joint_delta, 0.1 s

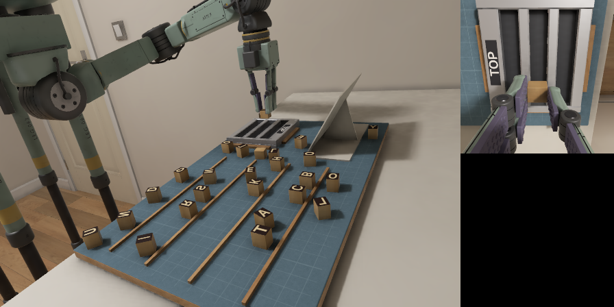R joints -79 100 78 102 -102 -99 75, 665 220 91, 0 0 -100, -98 18 0, 21. Torso joints 583. Base. Camera 893 -506 295, -40 83 -39, 92 36 -16

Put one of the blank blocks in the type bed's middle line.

R501490512505509503492490
